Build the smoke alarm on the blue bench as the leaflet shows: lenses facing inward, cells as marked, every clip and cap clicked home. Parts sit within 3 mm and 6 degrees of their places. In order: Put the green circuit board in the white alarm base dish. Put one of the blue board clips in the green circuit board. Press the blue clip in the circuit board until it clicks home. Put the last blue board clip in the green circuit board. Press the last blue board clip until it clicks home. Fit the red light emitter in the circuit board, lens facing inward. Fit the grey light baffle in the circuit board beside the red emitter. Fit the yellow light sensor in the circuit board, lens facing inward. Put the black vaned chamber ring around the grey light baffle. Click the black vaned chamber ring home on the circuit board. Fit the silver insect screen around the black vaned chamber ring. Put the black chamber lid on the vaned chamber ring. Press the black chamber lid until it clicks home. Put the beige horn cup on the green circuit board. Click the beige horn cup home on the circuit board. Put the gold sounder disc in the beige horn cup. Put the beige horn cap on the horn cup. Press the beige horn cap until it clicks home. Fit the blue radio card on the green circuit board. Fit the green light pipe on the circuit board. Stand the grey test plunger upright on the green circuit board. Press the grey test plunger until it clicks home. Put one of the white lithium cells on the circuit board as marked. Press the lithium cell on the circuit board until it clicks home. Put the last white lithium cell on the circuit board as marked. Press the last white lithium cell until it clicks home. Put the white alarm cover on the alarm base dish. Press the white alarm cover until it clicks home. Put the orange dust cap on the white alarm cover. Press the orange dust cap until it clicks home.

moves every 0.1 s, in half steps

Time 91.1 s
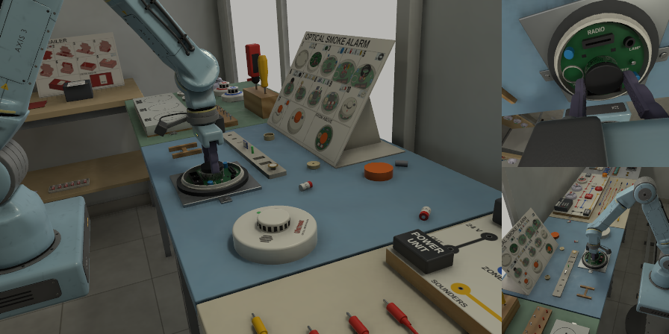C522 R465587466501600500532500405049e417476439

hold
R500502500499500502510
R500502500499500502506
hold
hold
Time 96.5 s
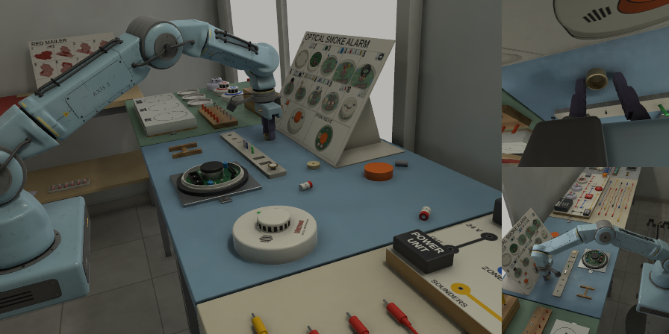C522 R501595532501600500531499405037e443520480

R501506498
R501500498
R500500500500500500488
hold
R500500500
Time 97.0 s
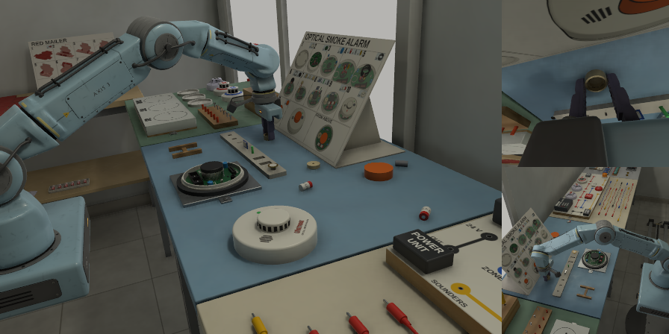C522 R501595532501600500531499405029e443520480

hold
hold
R500500500500500500494
hold
hold
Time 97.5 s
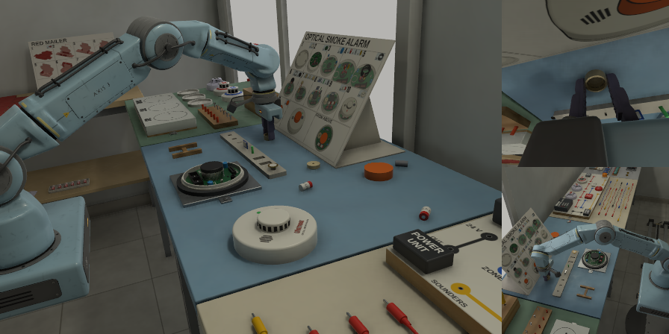C522 R501595532501600500531499405029e443520480

R498476499500490500500
R494450491500480500500
R477434464500466500500
R458436435500452500500
R445452416500446500500
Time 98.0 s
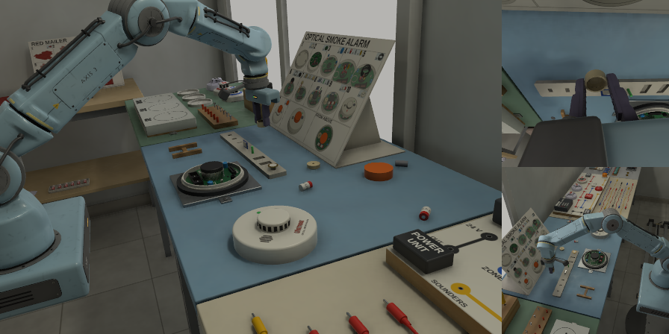C522 R495582522502600500558499418029e439507472

R438480411500448500500
R437496406499448502500
R431496397499446502500e467432412
R428496392499442502500
R427496389500440500500
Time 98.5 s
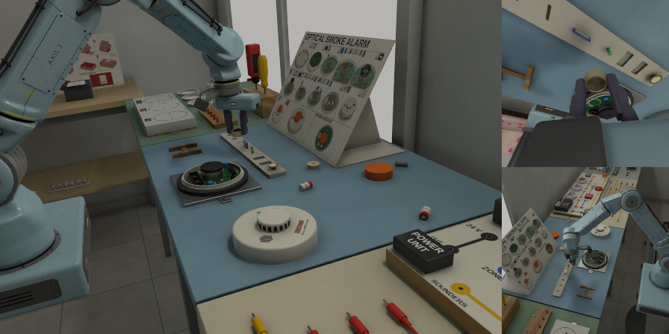C522 R477580495501600500591499458029e430486449

R426500393500442500500
R431502397499446502500
R442510412499452502500
R457524437499462502500
R474532461499472502500
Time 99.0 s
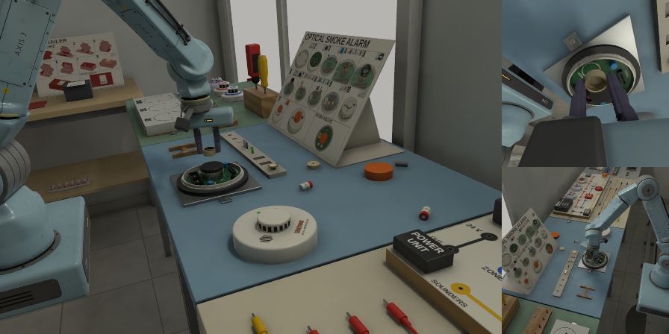C522 R461583472501600500600499501029e418475433

R490530483500484500500
R496524495500492500500
R500514500500496500500
R500508500
hold
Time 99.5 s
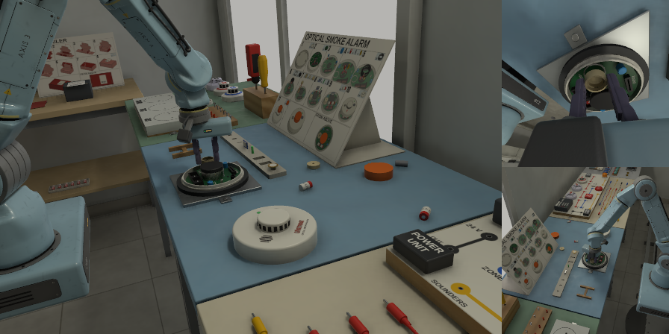C522 R461588471501600500600499507029e421477432

hold
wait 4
R500508500
R500516500
R500516500
R500510500
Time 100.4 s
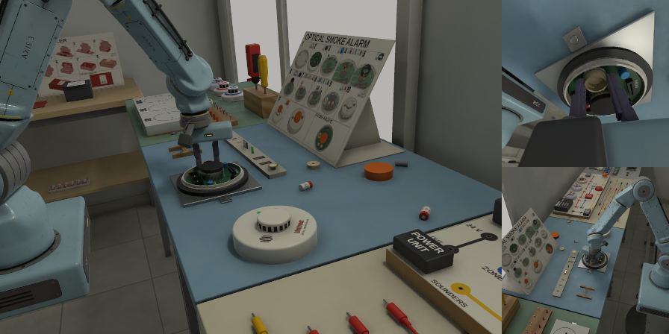C522 R461590471501600500600499507029e422478433

R500506500
hold
hold
R500502500500500500510
R500502500500500500505
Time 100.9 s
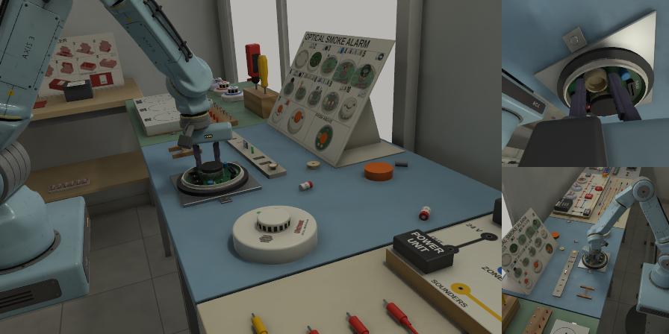C522 R461591471501600500600499507035e423478433

hold
hold
R500494500
R500482500
R500476500
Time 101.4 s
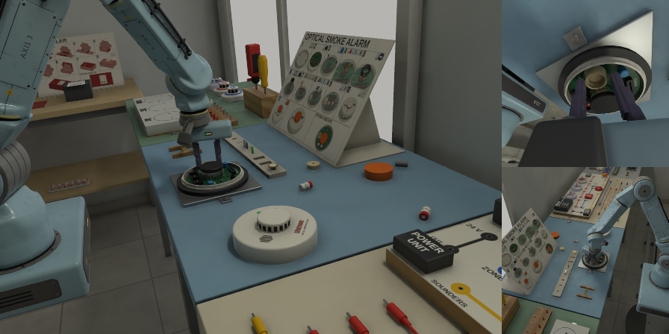C522 R461589471501600500600499507034e422477433

R500484500
R503496500500502500500
R507500500500504500500
R509502501500504500484
hold
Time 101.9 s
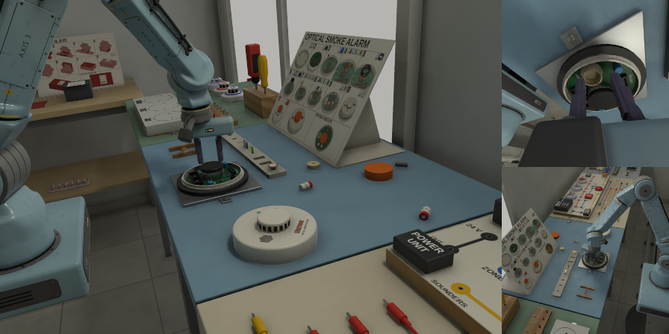C522 R462588471501600500600499505031e421477433

hold
hold
hold
R500506500
R500510500
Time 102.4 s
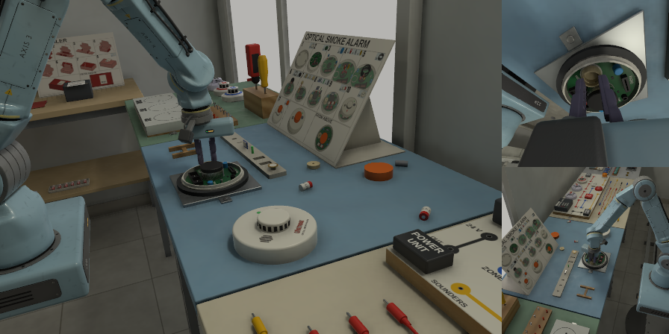C522 R462588471501600500600499505018e422477433

R500516500
R500520500
R500528500
R503532500
R503532500
hold
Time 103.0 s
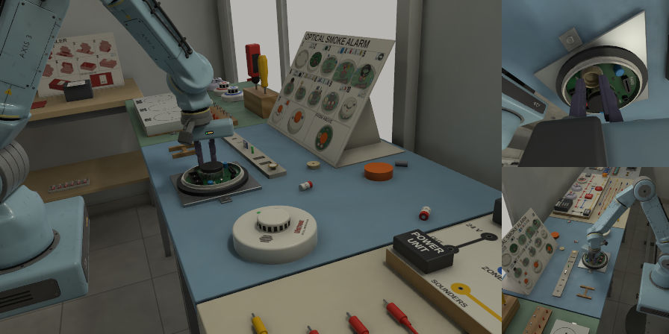C522 R462589471502600500600498505018e422478433

hold
R503512500
R506490499498500503513
R520456497489504502500
R536428494478510499500
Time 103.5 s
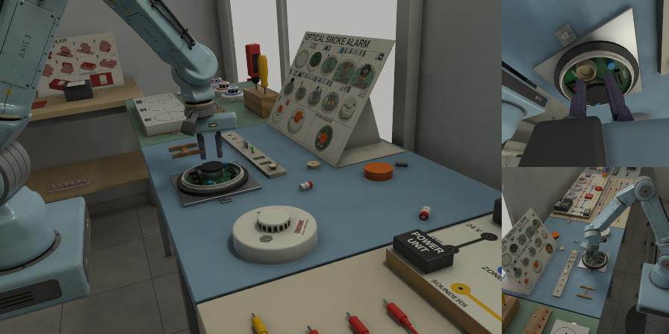C522 R465583471501600495600499503031e420477433

R561440494471512499500
R586466493470512501500
R599488492469512502500
R596498490472512502500
R592514492472512502500
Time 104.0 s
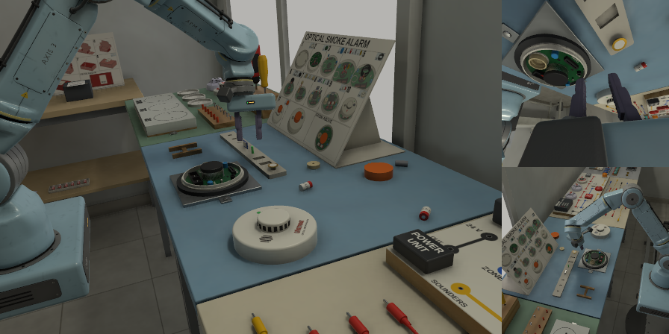C522 R488576468497595468600500491031e430485443

R577530491474510501500
R552540496479508502500
R527542497484506501500
R511536498490504500500
R504526498494502501500
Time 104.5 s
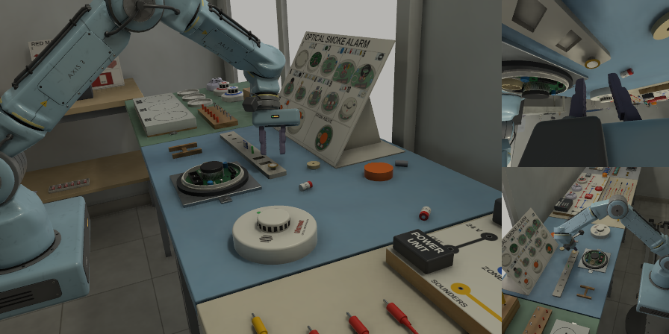C522 R498586467493589454599499485031e442498452

R501514498
R500508500
hold
hold
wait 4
R500510500
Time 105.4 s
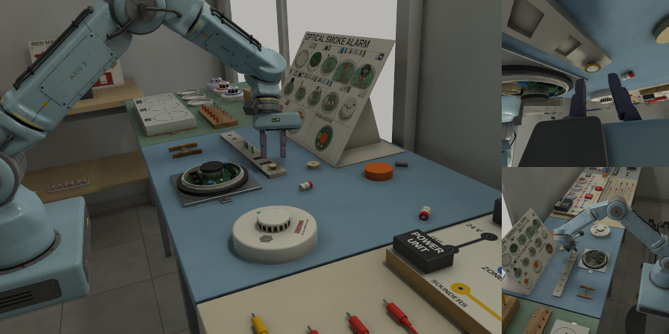C522 R498587467493588454599499484031e443500453

R500520500
R500524500
R500520500
R503512500
R503506500
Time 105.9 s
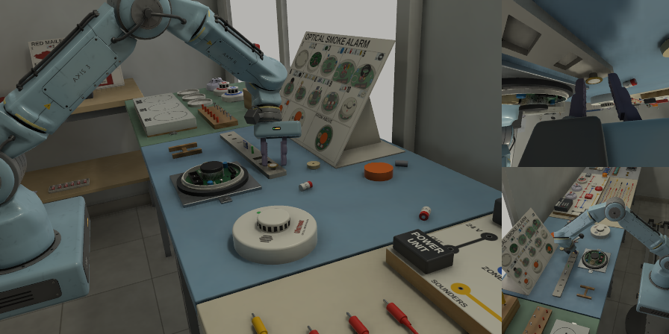C522 R498592467493588454599500484031e445502454

hold
R500500500500500500489
hold
hold
hold
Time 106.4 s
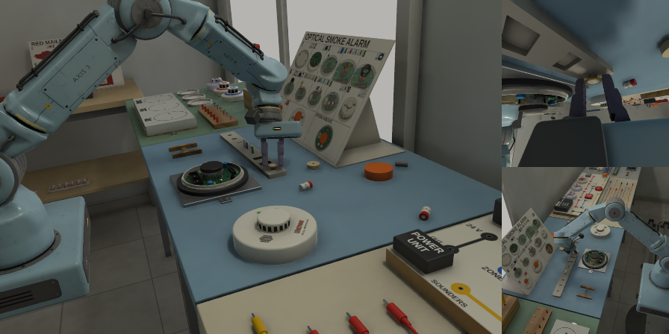C522 R498592467493588454599500484023e445502454

hold
R500502500500500500496
hold
hold
R497480500506500499500e494486484
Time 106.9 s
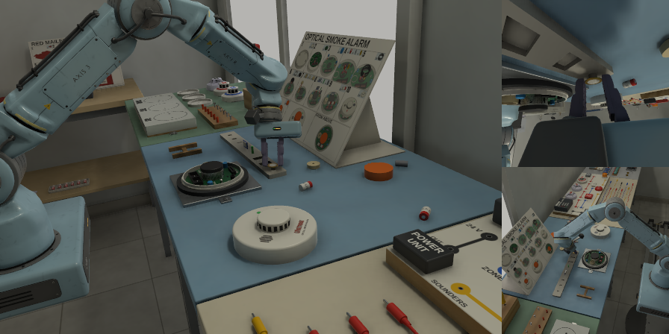C522 R498592467493588454599499484023e445502454

R489460502511500498500e482468470
R460448504520502497500
R430454509528502495500
R409466511533502494500
R401484511533504494500
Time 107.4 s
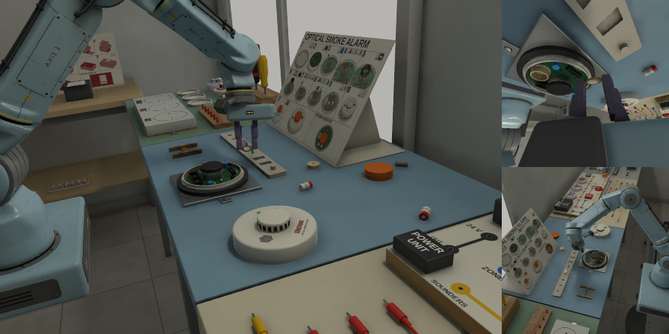C522 R482581469497597476599499483023e433487442

R404496510531504495500
R408500508530502497500
R424508507525502496500
R447514506520502497500
R469518505513502499500
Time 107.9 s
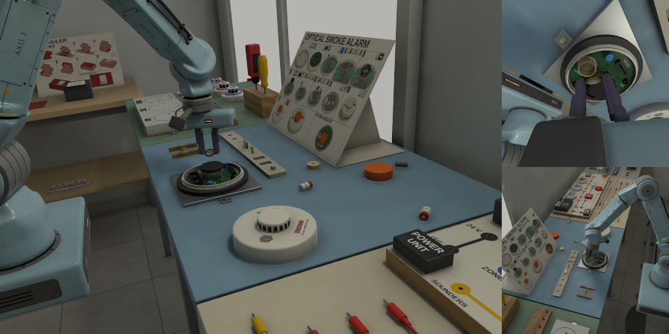C522 R462583471501600498598499481023e418475433

R486520502507500500500
R496516502503500500500
R500510500
hold
hold
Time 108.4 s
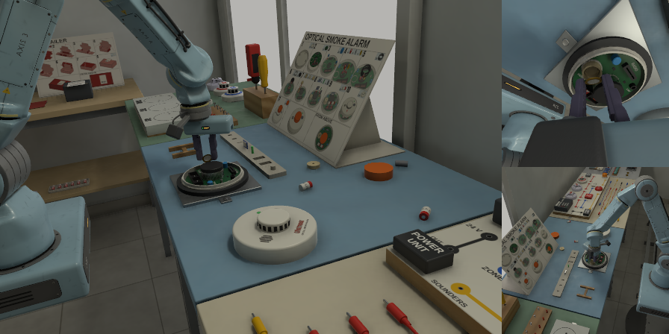C522 R462586471501600500598499480023e419476433

hold
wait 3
R499508502
R499514504
R500514503
R500510500
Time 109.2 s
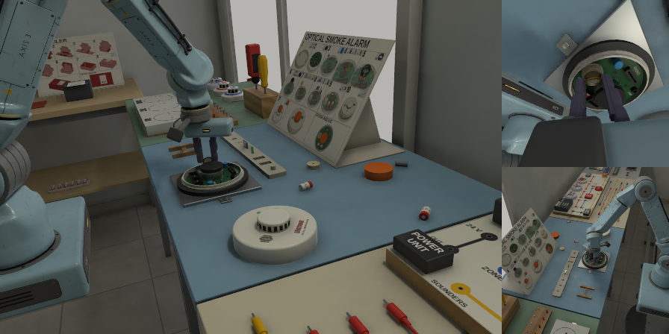C522 R462588472501600500598499480023e421477434

R500506497
hold
hold
hold
R500500500500500500510
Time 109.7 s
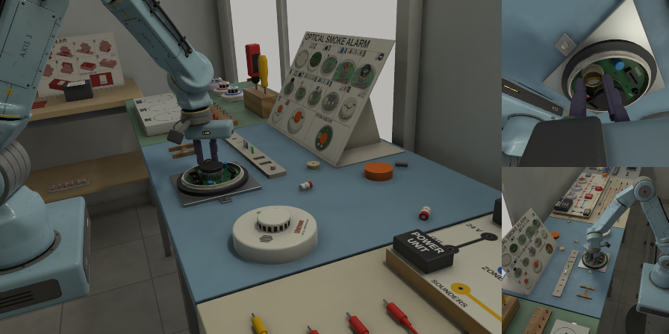C522 R461588472501600500598499480023e421477434

R500500500500500500506
hold
hold
R498500499
R497500500
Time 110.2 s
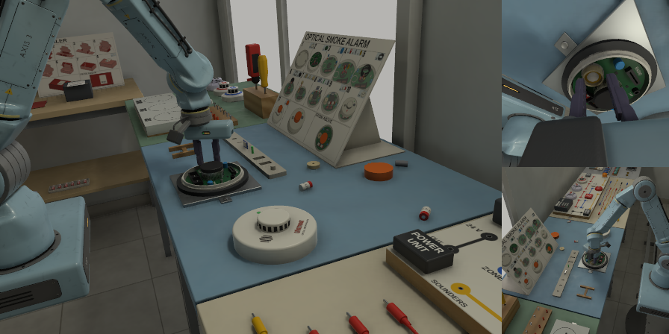C522 R461589471501600500598499480029e421477434

R497500500
hold
hold
hold
R504478501502504501500
R516460502503510500508
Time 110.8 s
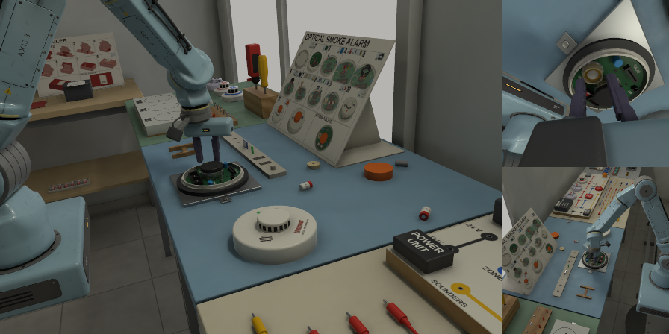C522 R461587472501600501598499479029e420476433

R549458501504516498500
R580468501506520499500
R598484501506522499500
R602498502507524497500
R605506504507524497500
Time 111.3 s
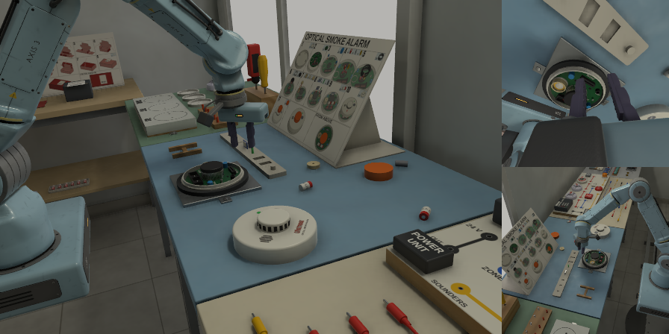C522 R485580472503600506591499459034e427481432

R605506501505524496500
R606506502505524496500
R608506501505524496500
R600510501505522496500
R591516504503520495500
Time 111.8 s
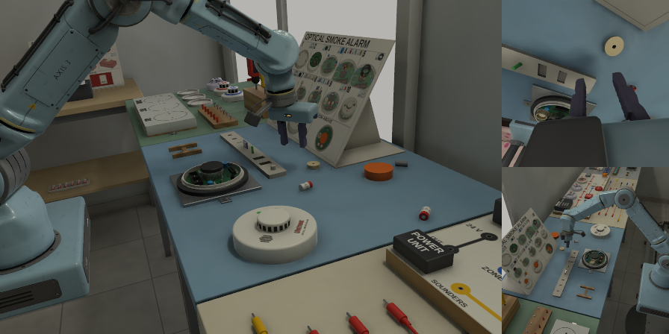C522 R513582472508599509580499441037e442494434

R570526501502518497500
R546534501502514497500
R522532501502508497500
R509524501501504498500
R503514500
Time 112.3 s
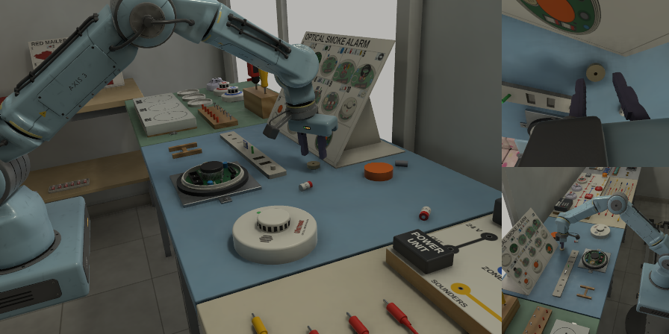C522 R522589472510599510575499434037e450504436

R500508500
hold
hold
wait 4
R500510500
R500520500
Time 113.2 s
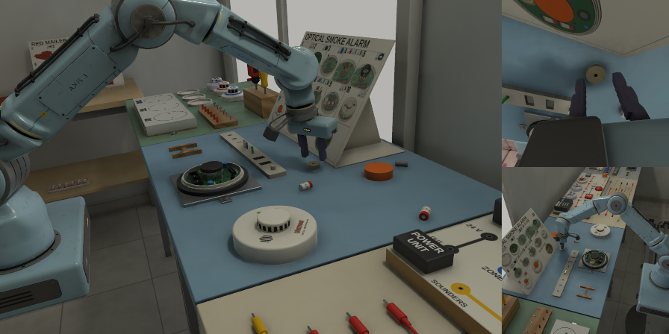C522 R522591472510599510575499433037e450504436

R500524500
R500520500
R501512498e507508490
R501506498500502500500e504504491
Re502500497
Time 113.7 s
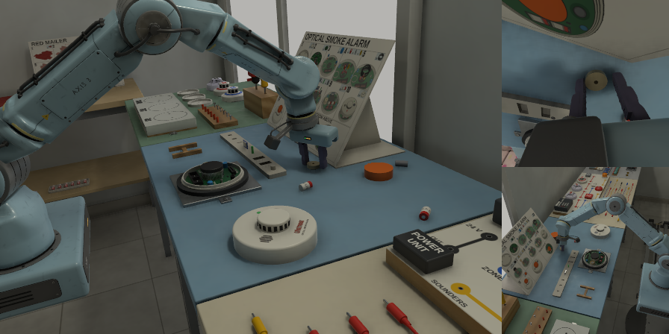C522 R522595472510599510574499433037e452506435

hold
hold
R500500500500500500489
R500500500
hold
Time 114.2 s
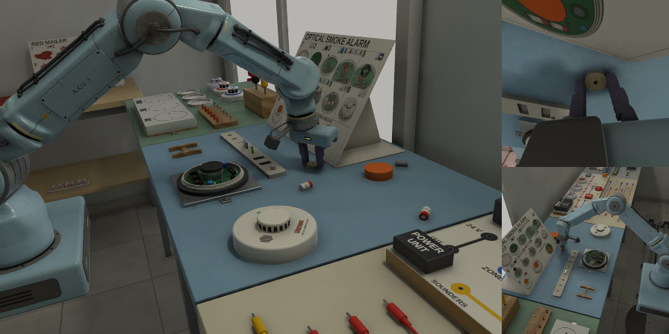C522 R522595472510599510574499433028e452506435

R500500500500500500496
hold
hold
R498478499500496500500
R490456500500492500500
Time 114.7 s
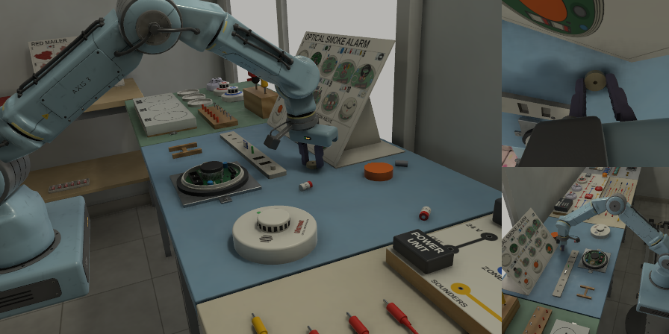C522 R522594472510599510575499434028e452506435

R463438500500484500500
R434440499500478500500
R412456499500476500500
R400480499502476501500
R394492500502476501500
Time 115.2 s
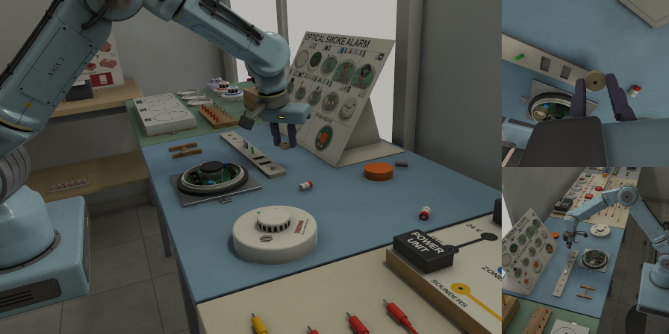C522 R504582472508599512586499449028e439490430

R392494499500478500500
R391494501499476502500
R395494499499476502500
R398496498500476500500
R402498499500478500500
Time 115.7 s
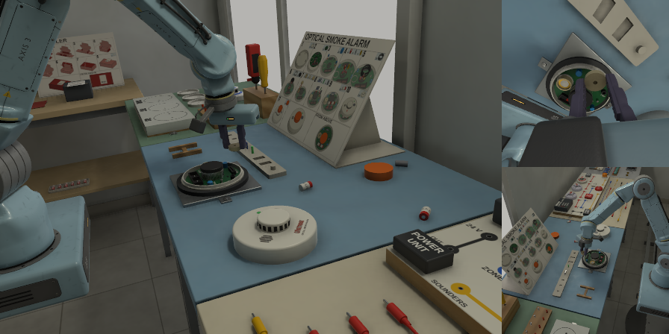C522 R475580472506599513595498469028e422477427

R420506499499482502500
R441514500499488502500
R468518500502492501500
R487520501502494501500
R497516500
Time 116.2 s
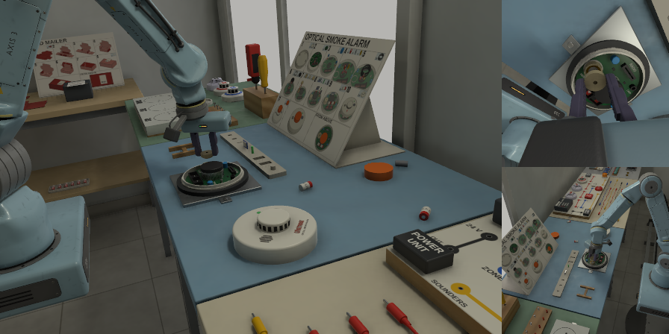C522 R461584472504599514598499480028e417474427

R499510502
hold
hold
hold
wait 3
R500508500
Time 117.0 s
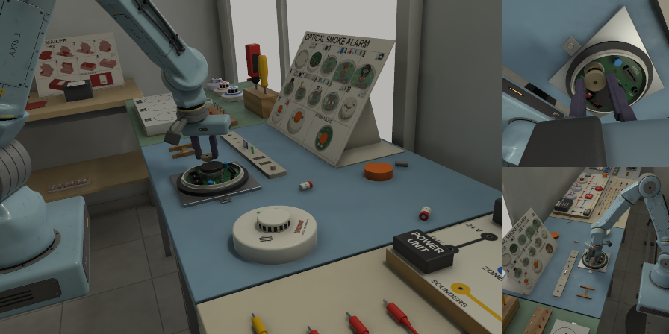C522 R461585472504599514598499480028e418475427

R500516500
R500516500
R500512500
hold
hold
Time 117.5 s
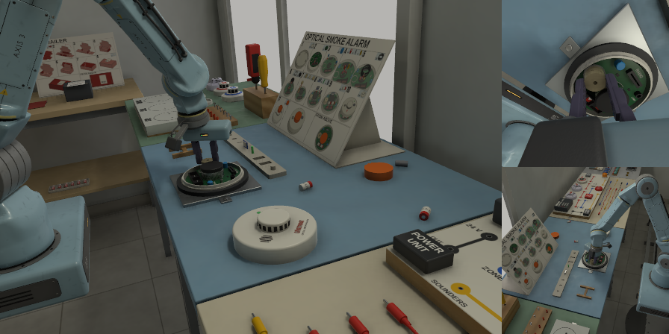C522 R461588472504599514598499480027e420476428

hold
R500502500500500500510
R500502500500500500507
hold
hold
R500498500
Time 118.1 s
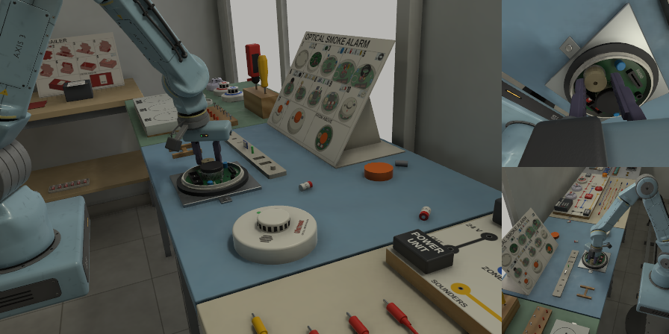C522 R461588472504599514598499480034e421476428

R499488502
R499480502
R503484500497502500500
R511494495492502501500
R522500494483502503500
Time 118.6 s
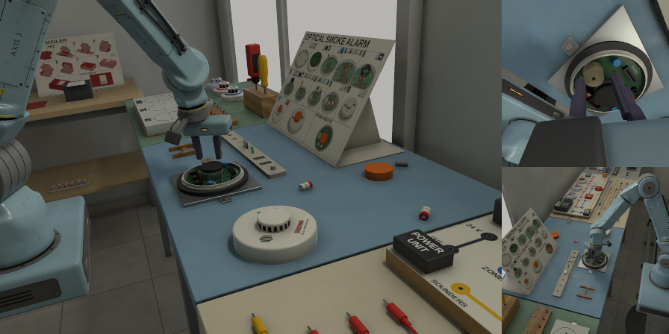C522 R462585472503599511598499479034e419475429

R527502493477502505500
R520506497483502503500
R506512499
R501514498
R502518501
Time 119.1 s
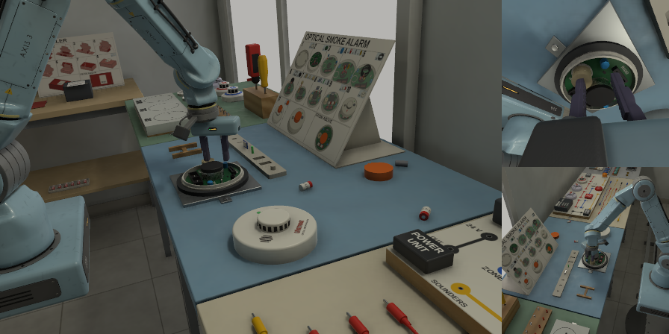C522 R466587471501600500598499478034e422477433

R500526500
R500534500
R502532501499500502500
hold
R500532500
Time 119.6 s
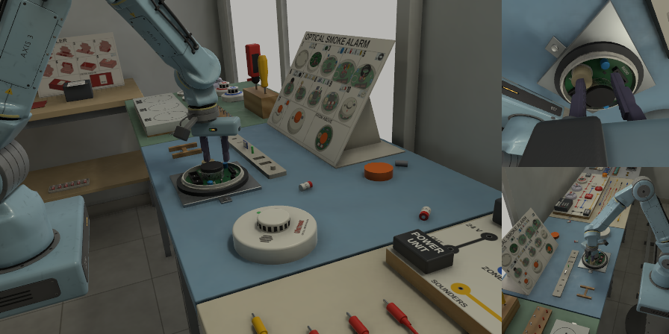C522 R466587471501600500598499478034e423478434

hold
hold
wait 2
R500514500
R502494504500498500500
R514474525501486498500
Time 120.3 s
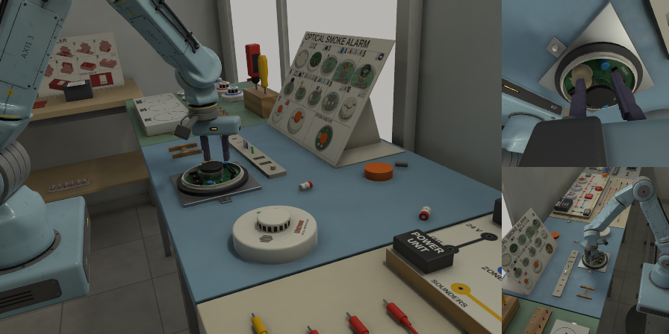C522 R466586472500600500598500480034e422478433

R527460551501472498479
R537472568500466500500
R541490576500466500500
R543498580500466500500
R542500582500466500500
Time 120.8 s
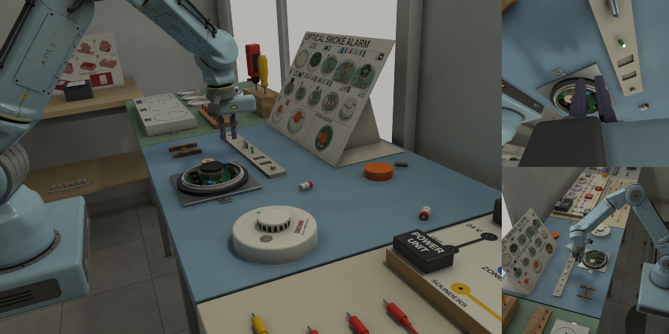C522 R477580491501600500599499511013e430483440

R542504579501466498500
R538508571501468498500
R530514558500474500500
R523520544500480500500
R514520522501488498500
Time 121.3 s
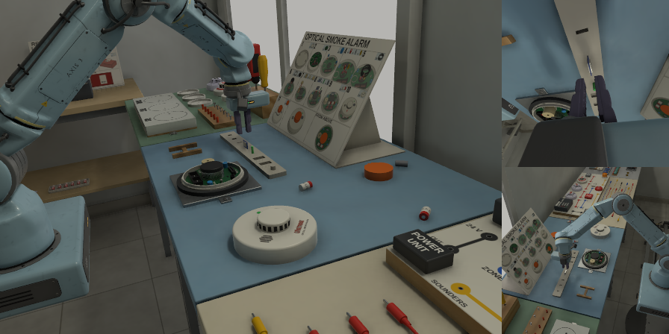C522 R485584507501600500594499535013e439494450

R505520506501494498500
R502514501
R500508500
hold
hold
hold
